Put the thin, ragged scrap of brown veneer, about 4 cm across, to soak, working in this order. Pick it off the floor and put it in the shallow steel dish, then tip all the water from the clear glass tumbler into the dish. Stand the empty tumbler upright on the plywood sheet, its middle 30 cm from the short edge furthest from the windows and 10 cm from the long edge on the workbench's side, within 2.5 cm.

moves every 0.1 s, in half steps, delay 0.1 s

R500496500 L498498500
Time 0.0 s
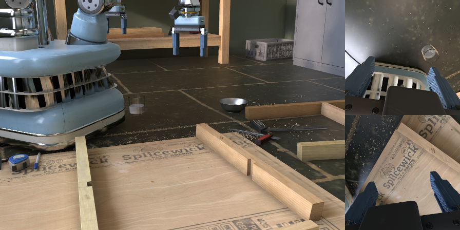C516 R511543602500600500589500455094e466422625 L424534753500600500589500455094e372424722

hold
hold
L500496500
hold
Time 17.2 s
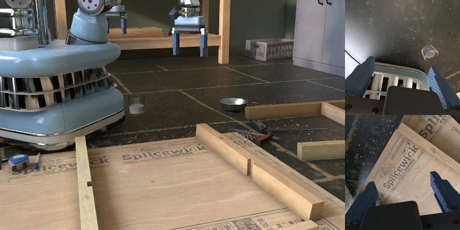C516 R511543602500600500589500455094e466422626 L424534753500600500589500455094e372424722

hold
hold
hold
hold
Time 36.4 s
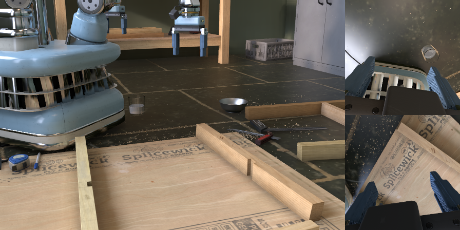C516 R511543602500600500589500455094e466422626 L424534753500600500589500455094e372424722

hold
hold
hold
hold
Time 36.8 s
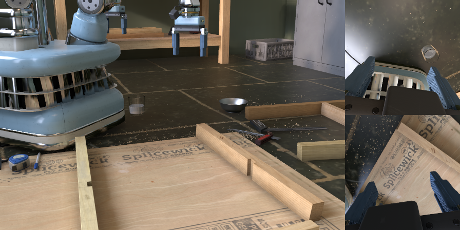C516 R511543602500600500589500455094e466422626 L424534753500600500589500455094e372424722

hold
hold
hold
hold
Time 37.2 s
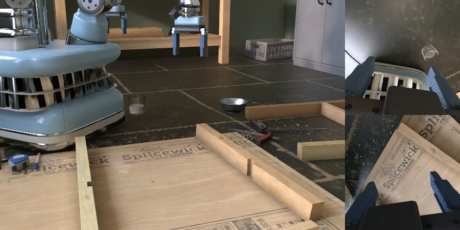C516 R511543602500600500589500455094e466422626 L424534753500600500589500455094e372424722

hold
hold
hold
hold
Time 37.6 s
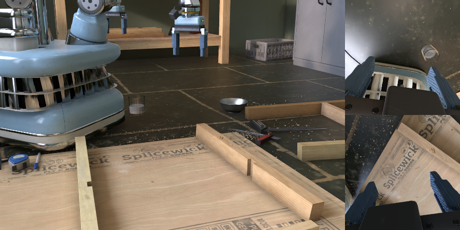C516 R511543602500600500589500455094e466422626 L424534753500600500589500455094e372424722

hold
hold
hold
hold
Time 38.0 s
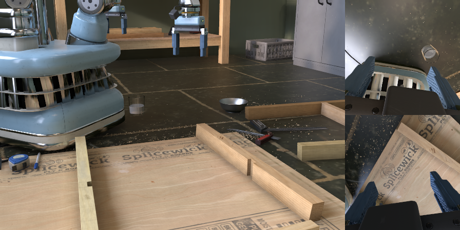C516 R511543602500600500589500455094e466422626 L424534753500600500589500455094e372424722

hold
hold
hold
hold
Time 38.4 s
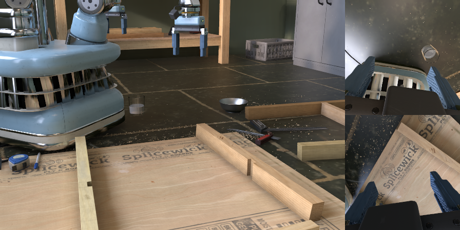C516 R511543602500600500589500455094e466422626 L424534753500600500589500455094e372424722

hold
hold
hold
hold
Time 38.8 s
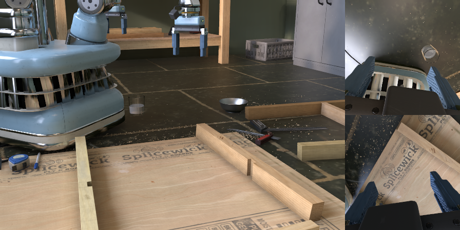C516 R511543602500600500589500455094e466422626 L424534753500600500589500455094e372424722

hold
hold
hold
hold
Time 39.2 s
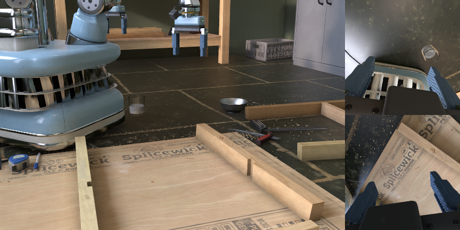C516 R511543602500600500589500455094e466422626 L424534753500600500589500455094e372424722

hold
hold
hold
hold
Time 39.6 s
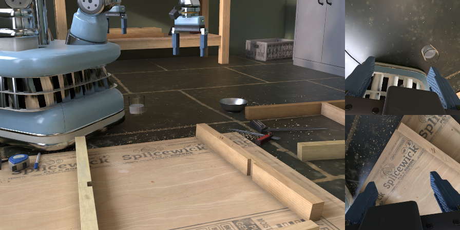C516 R511543602500600500589500455094e466422626 L424534753500600500589500455094e372424722

hold
hold
hold
hold
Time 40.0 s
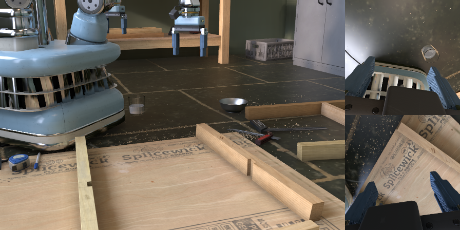C516 R511543602500600500589500455094e466422626 L424534753500600500589500455094e372424722

hold
hold
hold
hold
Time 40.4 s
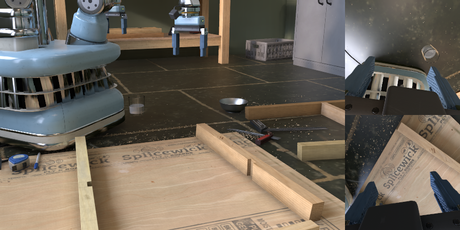C516 R511543602500600500589500455094e466422626 L424534753500600500589500455094e372424722

hold
hold
hold
hold
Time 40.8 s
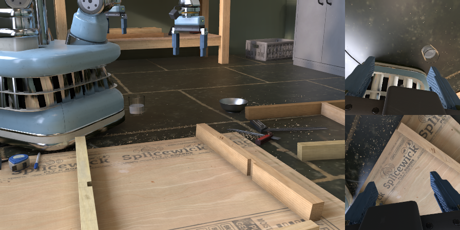C516 R511543602500600500589500455094e466422626 L424534753500600500589500455094e372424722

hold
hold
hold
hold
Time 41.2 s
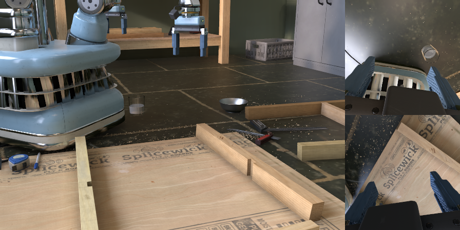C516 R511543602500600500589500455094e466422626 L424534753500600500589500455094e372424722

hold
hold
hold
hold
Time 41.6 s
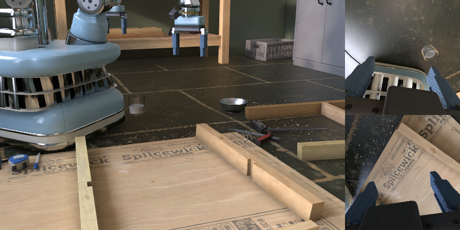C516 R511543602500600500589500455094e466422626 L424534753500600500589500455094e372424722

hold
hold
hold
hold
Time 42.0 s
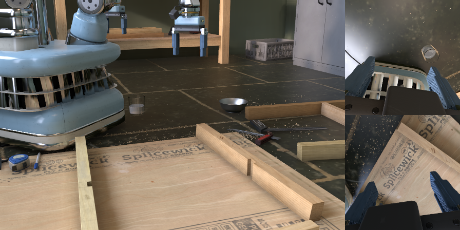C516 R511543602500600500589500455094e466422626 L424534753500600500589500455094e372424722

hold
hold
hold
hold
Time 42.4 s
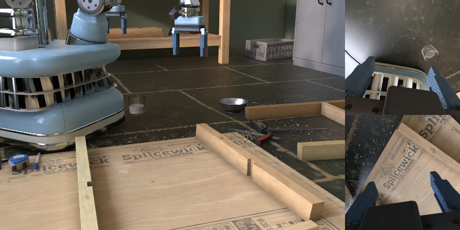C516 R511543602500600500589500455094e466422626 L424534753500600500589500455094e372424722

hold
hold
hold
hold
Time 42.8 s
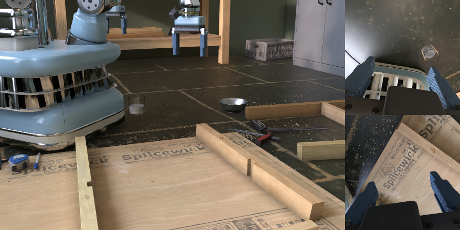C516 R511543602500600500589500455094e466422626 L424534753500600500589500455094e372424722

hold
hold
hold
hold
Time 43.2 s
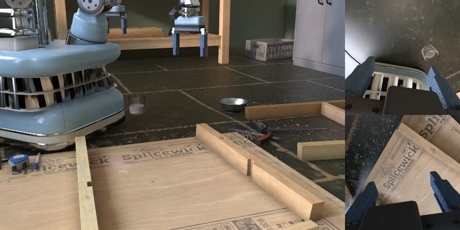C516 R511543602500600500589500455094e466422626 L424534753500600500589500455094e372424722

hold
hold
hold
hold
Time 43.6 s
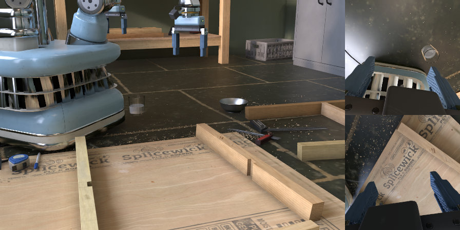C516 R511543602500600500589500455094e466422626 L424534753500600500589500455094e372424722

hold
hold
hold
hold
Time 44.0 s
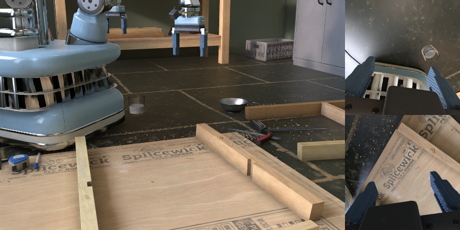C516 R511543602500600500589500455094e466422626 L424534753500600500589500455094e372424722

hold
hold
hold
hold
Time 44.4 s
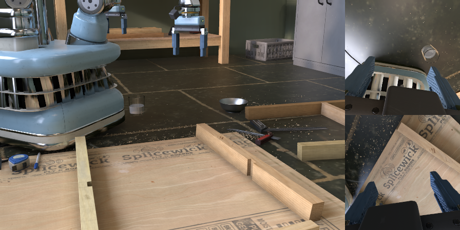C516 R511543602500600500589500455094e466422626 L424534753500600500589500455094e372424722

hold
hold
hold
hold
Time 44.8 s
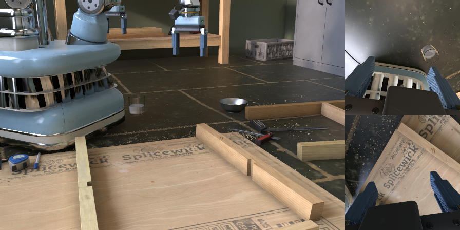C516 R511543602500600500589500455094e466422626 L424534753500600500589500455094e372424722

hold
hold
hold
hold
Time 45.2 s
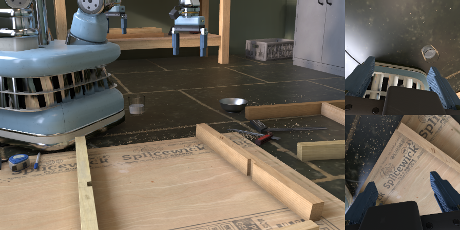C516 R511543602500600500589500455094e466422626 L424534753500600500589500455094e372424722

hold
hold
hold
hold
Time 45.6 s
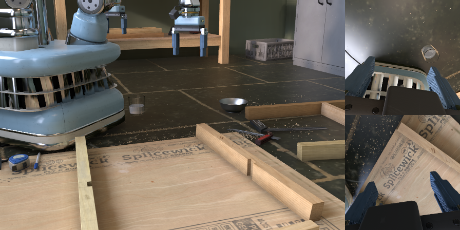C516 R511543602500600500589500455094e466422626 L424534753500600500589500455094e372424722

hold
hold
hold
hold
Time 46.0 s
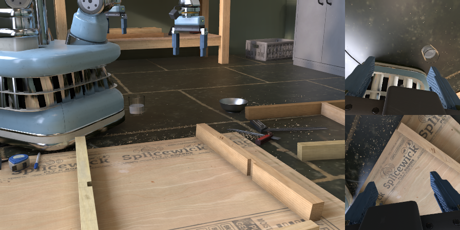C516 R511543602500600500589500455094e466422626 L424534753500600500589500455094e372424722

hold
hold
hold
hold
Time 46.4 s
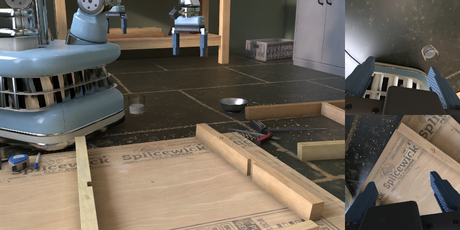C516 R511543602500600500589500455094e466422626 L424534753500600500589500455094e372424722

hold
hold
hold
hold
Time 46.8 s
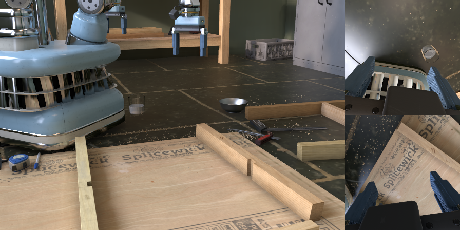C516 R511543602500600500589500455094e466422626 L424534753500600500589500455094e372424722

hold
hold
hold
hold
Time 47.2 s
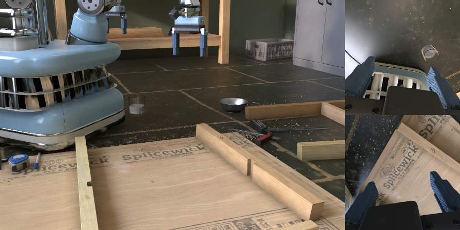C516 R511543602500600500589500455094e466422626 L424534753500600500589500455094e372424722

hold
hold
hold
hold
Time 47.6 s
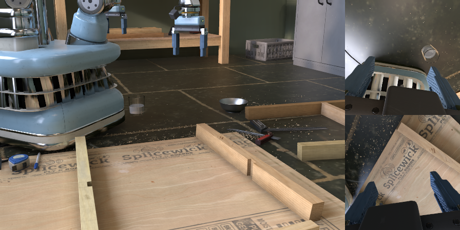C516 R511543602500600500589500455094e466422626 L424534753500600500589500455094e372424722

hold
hold
hold
hold
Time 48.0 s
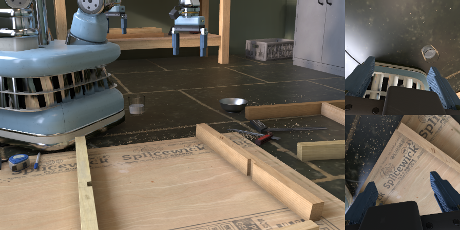C516 R511543602500600500589500455094e466422626 L424534753500600500589500455094e372424722

hold
hold
hold
hold
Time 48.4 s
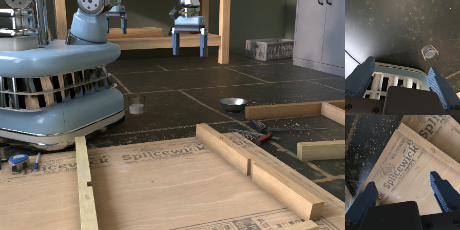C516 R511543602500600500589500455094e466422626 L424534753500600500589500455094e372424722

hold
hold
hold
hold
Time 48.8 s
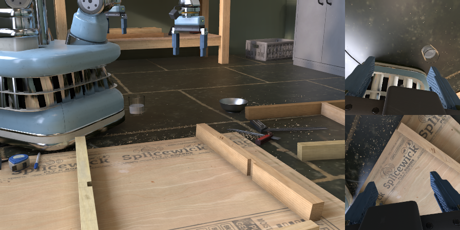C516 R511543602500600500589500455094e466422626 L424534753500600500589500455094e372424722

hold
hold
hold
hold
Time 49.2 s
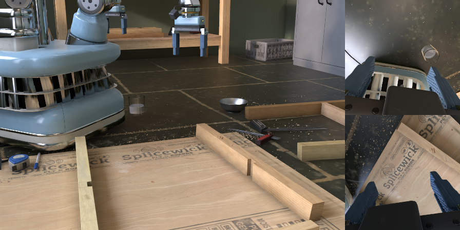C516 R511543602500600500589500455094e466422626 L424534753500600500589500455094e372424722

hold
hold
hold
hold
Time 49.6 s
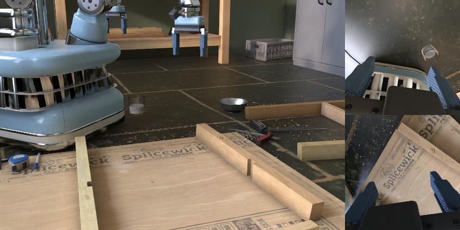C516 R511543602500600500589500455094e466422626 L424534753500600500589500455094e372424722

hold
hold
hold
hold
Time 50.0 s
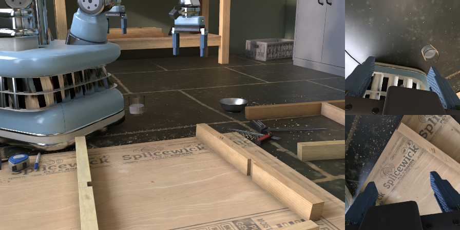C516 R511543602500600500589500455094e466422626 L424534753500600500589500455094e372424722

hold
hold
hold
hold
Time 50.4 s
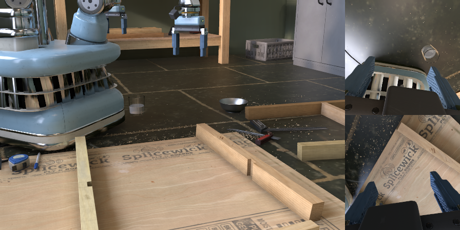C516 R511543602500600500589500455094e466422626 L424534753500600500589500455094e372424722

hold
hold
hold
hold
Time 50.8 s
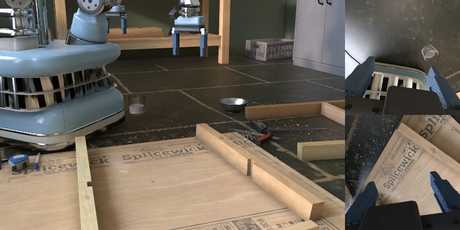C516 R511543602500600500589500455094e466422626 L424534753500600500589500455094e372424722

hold
hold
hold
hold
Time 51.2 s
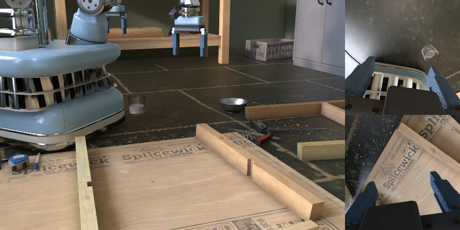C516 R511543602500600500589500455094e466422626 L424534753500600500589500455094e372424722

hold
hold
hold
hold
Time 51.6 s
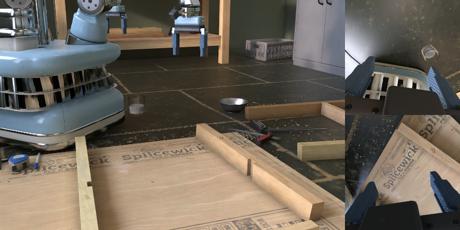C516 R511543602500600500589500455094e466422626 L424534753500600500589500455094e372424722

hold
hold
hold
hold
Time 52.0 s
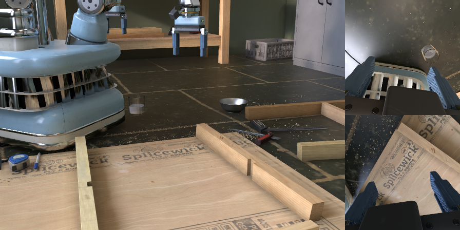C516 R511543602500600500589500455094e466422626 L424534753500600500589500455094e372424722

hold
hold
hold
hold
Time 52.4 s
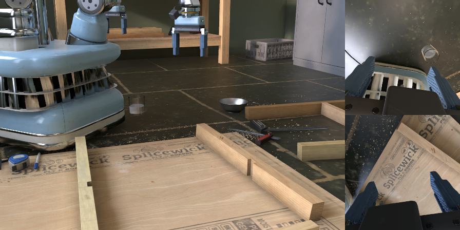C516 R511543602500600500589500455094e466422626 L424534753500600500589500455094e372424722

hold
hold
hold
hold
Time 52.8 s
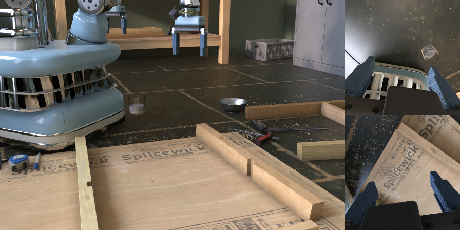C516 R511543602500600500589500455094e466422626 L424534753500600500589500455094e372424722

hold
hold
hold
hold
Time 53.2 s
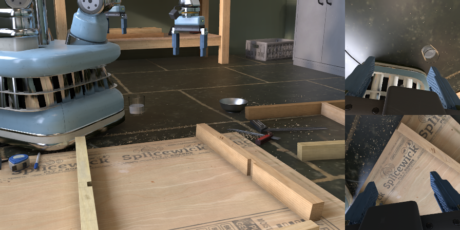C516 R511543602500600500589500455094e466422626 L424534753500600500589500455094e372424722

hold
hold
hold
hold
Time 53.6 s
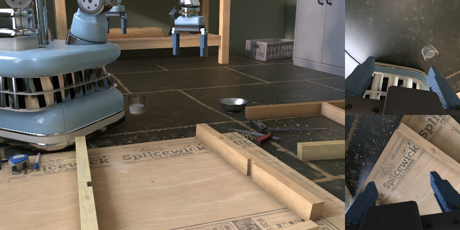C516 R511543602500600500589500455094e466422626 L424534753500600500589500455094e372424722

hold
hold
hold
hold
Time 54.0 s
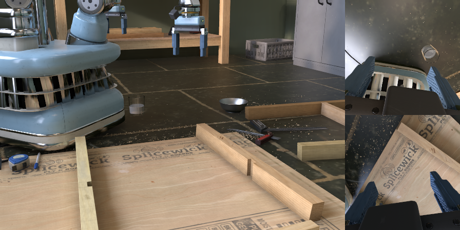C516 R511543602500600500589500455094e466422626 L424534753500600500589500455094e372424722

hold
hold
hold
hold
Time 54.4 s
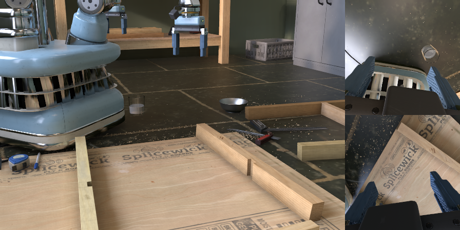C516 R511543602500600500589500455094e466422626 L424534753500600500589500455094e372424722

hold
hold
hold
hold
